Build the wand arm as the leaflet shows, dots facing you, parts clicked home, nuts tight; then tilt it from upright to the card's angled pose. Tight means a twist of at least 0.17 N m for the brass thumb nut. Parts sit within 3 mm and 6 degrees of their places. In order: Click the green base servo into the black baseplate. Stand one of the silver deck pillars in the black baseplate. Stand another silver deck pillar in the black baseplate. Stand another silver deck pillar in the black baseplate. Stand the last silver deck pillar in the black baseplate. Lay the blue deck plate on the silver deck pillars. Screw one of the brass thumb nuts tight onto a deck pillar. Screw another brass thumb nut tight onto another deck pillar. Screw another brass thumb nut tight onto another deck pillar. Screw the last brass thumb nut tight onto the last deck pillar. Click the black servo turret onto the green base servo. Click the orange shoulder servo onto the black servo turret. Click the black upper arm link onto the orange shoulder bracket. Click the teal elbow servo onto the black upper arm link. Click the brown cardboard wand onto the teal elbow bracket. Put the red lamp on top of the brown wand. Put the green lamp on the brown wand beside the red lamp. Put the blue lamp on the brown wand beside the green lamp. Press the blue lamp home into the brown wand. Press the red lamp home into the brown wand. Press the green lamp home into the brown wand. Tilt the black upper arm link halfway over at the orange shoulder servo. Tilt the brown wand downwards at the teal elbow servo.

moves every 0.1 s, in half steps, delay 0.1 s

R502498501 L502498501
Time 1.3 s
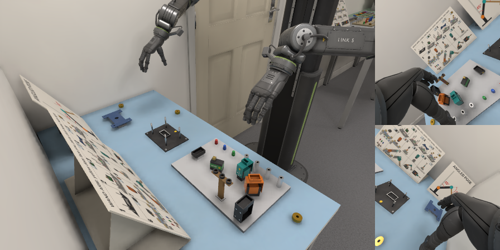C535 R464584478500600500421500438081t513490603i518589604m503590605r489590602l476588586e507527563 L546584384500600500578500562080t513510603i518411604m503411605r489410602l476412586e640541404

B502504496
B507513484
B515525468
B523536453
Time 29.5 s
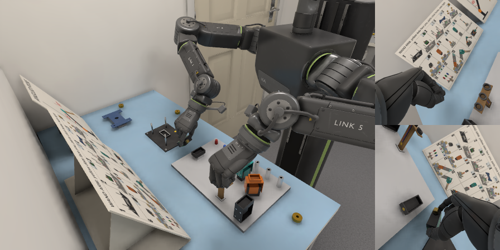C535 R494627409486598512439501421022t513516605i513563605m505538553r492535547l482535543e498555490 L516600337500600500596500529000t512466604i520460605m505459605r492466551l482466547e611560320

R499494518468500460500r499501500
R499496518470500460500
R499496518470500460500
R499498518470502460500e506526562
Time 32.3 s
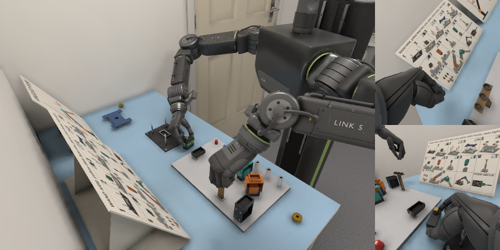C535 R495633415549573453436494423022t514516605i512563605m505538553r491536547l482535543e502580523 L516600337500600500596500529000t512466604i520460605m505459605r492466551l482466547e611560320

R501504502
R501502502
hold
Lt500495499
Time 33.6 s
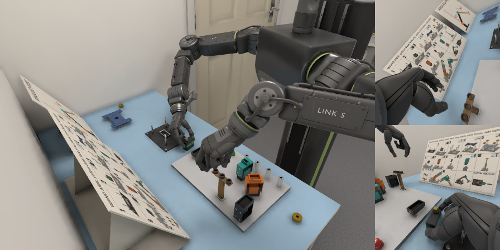C535 R495633415549573453436494423026t515513605i512566606m505538553r491536547l482535543e502580523 L512598351500600500599500511032t512483604i521438606m505439605r492466554l482466548e605556320

R483470518i500505500m500500505r500498505l500498504 L470518631500540500500t501500500i499500499l500500501e412456517
R477462525t498496500m500500505r500499504l500499503 L470522631502540501500e409458522
R473458528m500500505 L470524629502542501500e403462529
R477452529503502503500m500499504r500500502l501500501 L471528627502542501500e399472534
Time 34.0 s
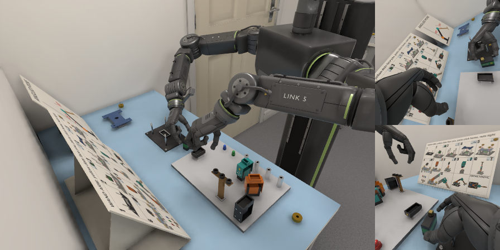C535 R492629418549573453436494423035t513507605i512571606m505537558r491534551l481533546e503580526 L507601372500600499599500488034t513484604i520438605m505438605r492466555l482467549e592550323

R484446529506508508500m500499504l501500501 L471530627502540501500l501500501e396478539
R488436542513514514500l500500501e508418531 L469534626502540501500e394486545
R486428567518520517500r500500502l500500501 L469538624501540502500e392494553
R480424592521524520500l500500501 L472544623501542502500l500501500
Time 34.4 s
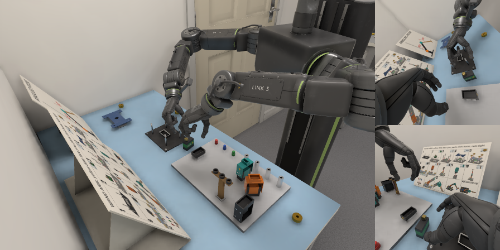C535 R489621423544577454433494426034t513507605i512571606m505536562r491534553l482533547e504573530 L502606392501600499594499466034t513484604i520438605m505438605r492466555l482467550e575545329

R476428609524526519500r500500502l500500501 L472550621501540502500
R473436619526526520500l500500501 L477554606502538501500
R472446623526526518500 L482554580502534501500
R469452624528526518500l501500501 L488548549502528501500
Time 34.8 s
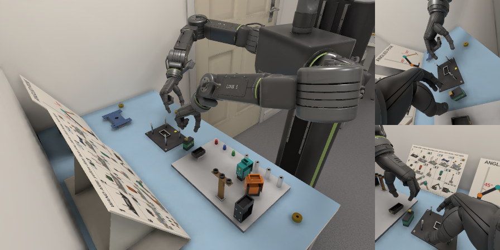C535 R484610441528587459423495436034t513507605i512571606m505536562r491534555l481533549e511562543 L497614410501600499584499446034t513484604i520438605m505438605r492466555l482467550e558546338

R471456625529526516500 L495538524
R469460626529524514500 L500526508
R468464628530524512500e562496553
R468466628532524513500e558498545
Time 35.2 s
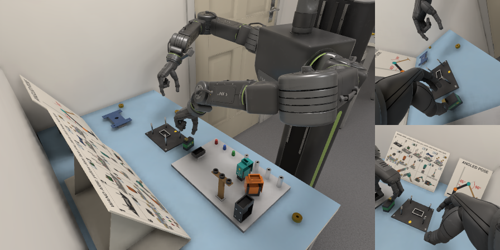C535 R478603462514594469415496447034t513507605i512571606m505536562r491534555l482533549e523560555 L496621415500600500579500438034t513484604i520438605m505438605r492466555l482467550e553550341

R468470628532526511500l500499501
R468474630532526511500
R466480630533526509500
R468486620531526509500
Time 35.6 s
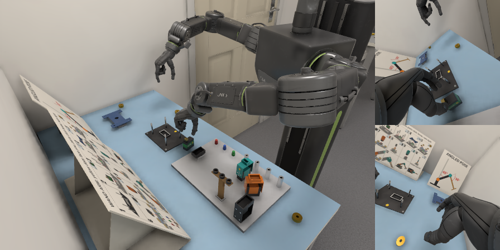C535 R472598483505599484409498459034t513507605i512571606m505536562r491534555l482532550e532560562 L496621415500600500579500438034t513484604i520438605m505438605r492466555l482467550e552551341

R474496599529524506500
R483506568524518505500
R492514537
R498516516
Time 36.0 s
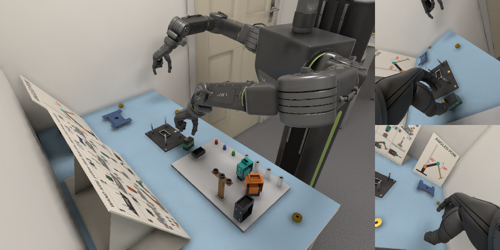C535 R468598499500600498404499470034t513507605i512571606m505536562r491534555l482532550e537563565 L496621415500600500579500438034t513484604i520438605m505438605r492466555l482467550e553551341

hold
hold
hold
hold
hold
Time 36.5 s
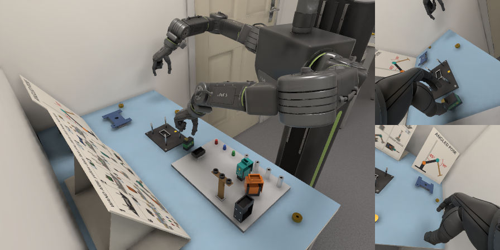C535 R467600500500600500404500471034t513507605i512571606m505536562r491534555l482532550e538563565 L496621415500600500579500438034t513484604i520438605m505438605r492466555l482467550e553551341

hold
R503498497 L503500497
R504496495
hold
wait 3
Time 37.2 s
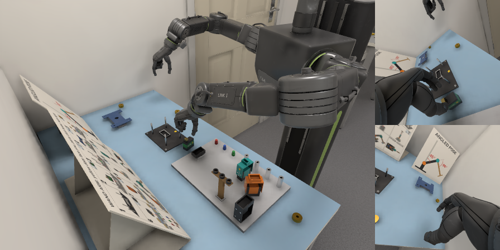C535 R468600499500600500404500471034t513507605i512571606m505536562r491534555l482532550e537563565 L496621414500600500579500438034t513484604i520438605m505438605r492466555l482467550e553551341

L503510497499506502500
L501522496499510502500e495506503
L501540496
L501552498500506500500
L502554499
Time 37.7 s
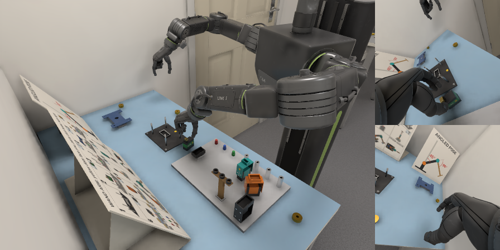C535 R468600499500600500404500471034t513507605i512571606m505536562r491534555l482532550e537563565 L496624414500600500576500435034t513484604i520438605m505438605r492466555l482467550e552552341

L504546499
L504528499
hold
hold
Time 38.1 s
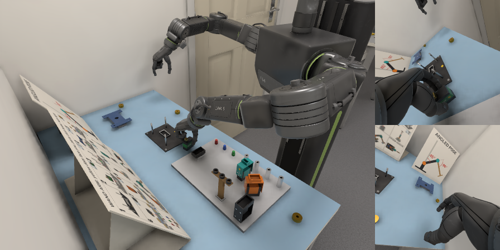C535 R468600499500600500404500471034t513507605i512571606m505536562r491534555l482532550e537563565 L496632414500600500576500434034t513484604i520438605m505438605r492466555l482467550e551557341

hold
hold
Lt500495500i500505500m500505500
hold
Li500505500m500505500
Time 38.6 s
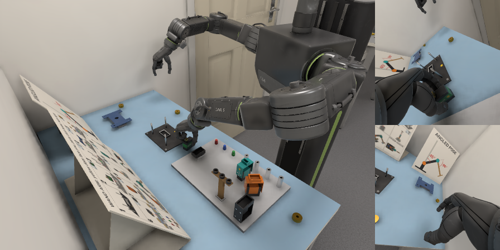C535 R468600499500600500404500471034t513507605i512571606m505536562r491534555l482532550e537563565 L496632414500600500576500434029t513482604i520440605m505440605r492466555l482467550e551557341

Lt500496500i500505500m500505500
Li500505500m500505500
Lt500497500i500505500m500505500
Lt500496500i500505500m500505500
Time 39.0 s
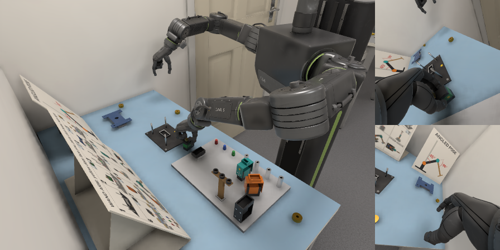C535 R468600499500600500404500471034t513507605i512571606m505536562r491534555l482532550e537563565 L496632414500600500576500435019t513478604i520446605m505446605r492466555l482467550e551557341

Lt500501500i500502500m500501500
Lt500493499i500503499m500503499
Lt501486496i499506498m500505497r500500498l500500498
Lt502481494i499508497m499507496l501500498
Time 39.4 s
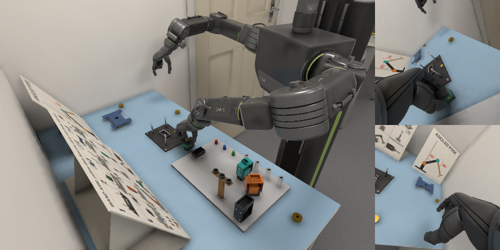C535 R468600499500600500404500471034t513507605i512571606m505536562r491534555l482532550e537563565 L496632414500600500576500435017t513477605i520448606m505448605r492466555l482467550e551557341

Lm499508496r500500498
L502496501t502482495i498510497m499509497r500500498l501499498
L502488501r500500498
L502474501r500500498l500500498
